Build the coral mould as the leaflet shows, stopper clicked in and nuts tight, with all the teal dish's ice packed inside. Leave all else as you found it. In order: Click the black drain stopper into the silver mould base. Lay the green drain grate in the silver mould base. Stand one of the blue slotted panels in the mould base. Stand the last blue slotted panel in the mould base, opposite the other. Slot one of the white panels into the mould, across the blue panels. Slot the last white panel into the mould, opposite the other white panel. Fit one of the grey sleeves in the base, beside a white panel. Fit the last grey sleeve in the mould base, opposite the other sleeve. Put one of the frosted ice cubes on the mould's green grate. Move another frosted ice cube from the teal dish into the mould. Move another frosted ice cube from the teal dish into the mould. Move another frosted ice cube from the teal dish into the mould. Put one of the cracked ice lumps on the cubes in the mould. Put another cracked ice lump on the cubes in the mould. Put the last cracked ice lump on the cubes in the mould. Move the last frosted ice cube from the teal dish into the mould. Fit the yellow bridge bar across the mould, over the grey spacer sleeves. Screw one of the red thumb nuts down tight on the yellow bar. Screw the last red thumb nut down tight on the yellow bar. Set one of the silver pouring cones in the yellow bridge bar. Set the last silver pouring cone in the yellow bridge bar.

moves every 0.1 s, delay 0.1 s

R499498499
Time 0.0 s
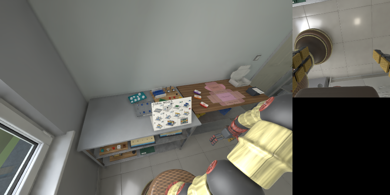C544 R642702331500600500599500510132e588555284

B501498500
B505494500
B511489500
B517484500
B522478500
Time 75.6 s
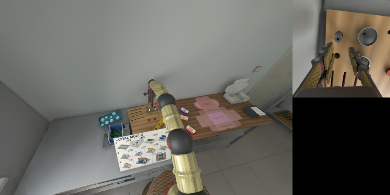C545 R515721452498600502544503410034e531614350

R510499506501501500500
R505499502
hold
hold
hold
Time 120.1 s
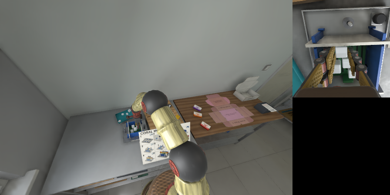C545 R479732383500600500523500403027e511583321

hold
hold
R501498499500500500510
R501498499500500500506
hold
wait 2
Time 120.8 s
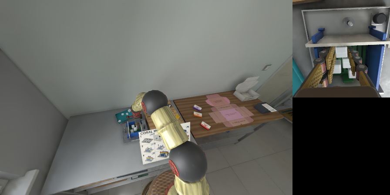C545 R479732383500600500523500403031e511583321

hold
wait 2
R502493499
R502486499
R501473499
R500462499
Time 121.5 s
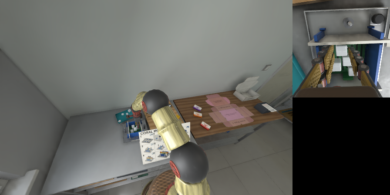C545 R480729383500600500523500403033e511581320

R497456505500495500500
R492460511500488500500
R482474525499477500500
R472488537499466500500
R466499547500457500500
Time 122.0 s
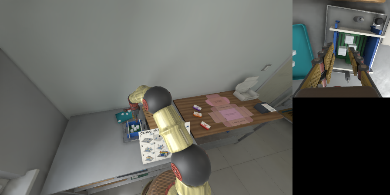C544 R473711392500600500546500411033e512574317

R463503551500453500500
R463508549500453500500
R465514546501454501500
R469520541501459502500
R474525536501465502500
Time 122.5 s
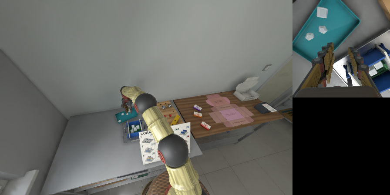C545 R454716417501600499597499475033e501597332

R480528527502473501500
R486528519502481501500
R492523510501489501500
R497517504501495501500
R500510500501498501500
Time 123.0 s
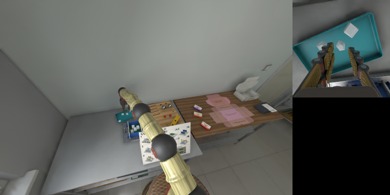C545 R446730428501600499599500513033e495625340

R501504499
hold
R502499498501500500500
hold
hold
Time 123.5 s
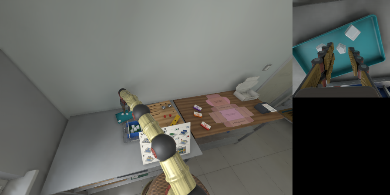C545 R445733429500600500599500514033e495628341

R501499498500499500500
R501502497500497500500
R502507497
R502511497
R502514498
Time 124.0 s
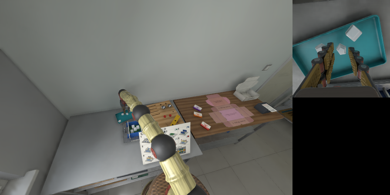C545 R445735428500600500599500517033e494629341

R501513498500500501484
R501508498
R502504498
hold
hold
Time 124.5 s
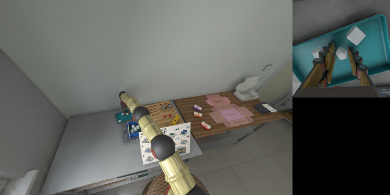C545 R445741428500600499599500517027e494634342

hold
hold
hold
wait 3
R502497496
hold
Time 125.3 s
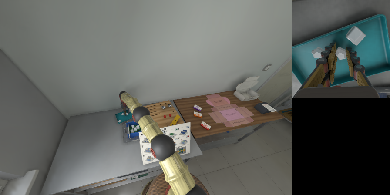C545 R445741428500600500599500517022e494634342

hold
hold
hold
R502493498
R502485498
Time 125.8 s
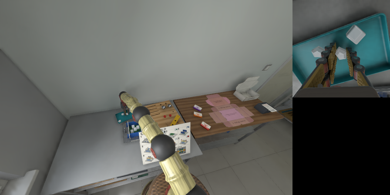C545 R445741428500600500599500517022e494633342

R502470498
R503457496
R506450489
R511453479
R516466467500499499500
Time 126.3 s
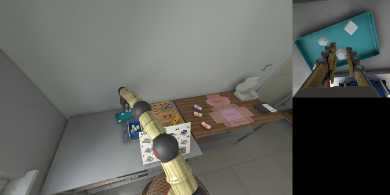C545 R447723425499600500599501517022e496618339

R521481458499498499500
R524491451499498500500
R527495445499498500500
R529498443499498499500
R527501447499498499500
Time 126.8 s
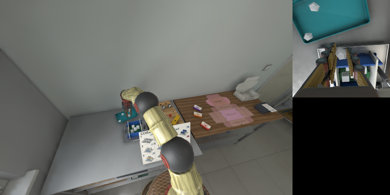C545 R458716401499600501598500520022e502590326

R521502458
R515503470499499500500
R510503482499499500500
R506503490
R503502495
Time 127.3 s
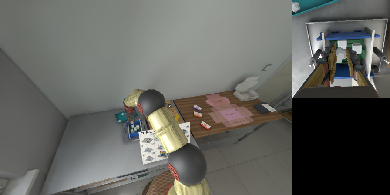C544 R466718385500600500597500522022e507578316

hold
hold
R502498499
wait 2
R501498499
hold
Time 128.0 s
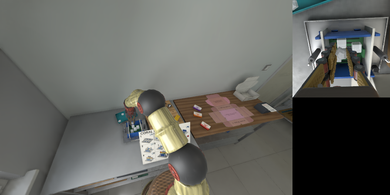C545 R467719384500600500597500522022e507578316

hold
R501498499
R501499500
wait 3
R501501498
R501506498
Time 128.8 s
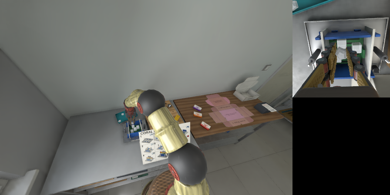C545 R467719385500600500597500522022e507579316

R501513499
R501517499
R501516499
R501513500
R501509499
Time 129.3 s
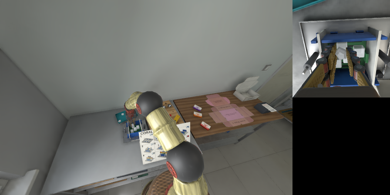C545 R467727384500600500597500522022e505583319

R502506499
R501501499
hold
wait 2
R501498499500500500510
R501498499500500500509
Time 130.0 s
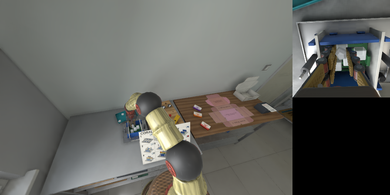C545 R467730384500600500597500522022e505585320

hold
hold
hold
hold
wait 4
R502493499
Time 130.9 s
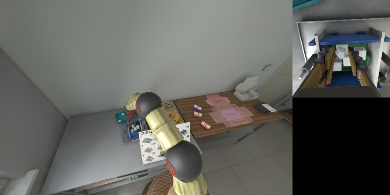C545 R466730384500600500597500522031e505585320

R502487499
R501474499
R500464500500500500507
R497463504500499500500
R493472509500498500500
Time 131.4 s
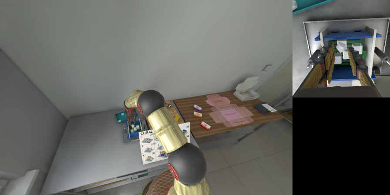C545 R466718385500600500597500523031e507579317

R483485522500496500500
R472495536501495500500
R465503545501493500500
R461506549501492501500
R463509547502492501500
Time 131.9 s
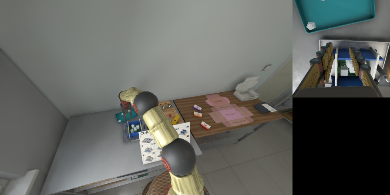C545 R453714402500600501595500532038e501586323

R467512543502493501500
R471516537502494501500
R474520533502495502500
R480523526502496502500
R487523518502496501500
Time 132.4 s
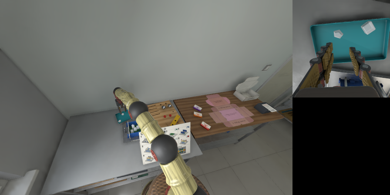C545 R436724423499600502591500542038e492616336

R493519509
R497513503
R500506500
R502503498
hold
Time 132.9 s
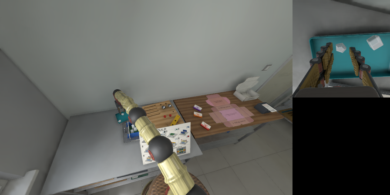C545 R433732427499600503589500545038e489632339

R502499498
hold
hold
hold
R502499497500498500500
R502501497
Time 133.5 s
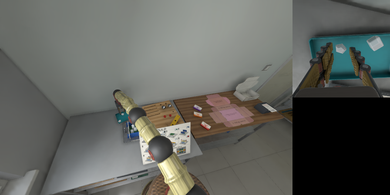C545 R433733427499600503589500545038e489633339

R502507497500498501500
R502512497
R503514497500500500500
R502512498501500500483
R502508498
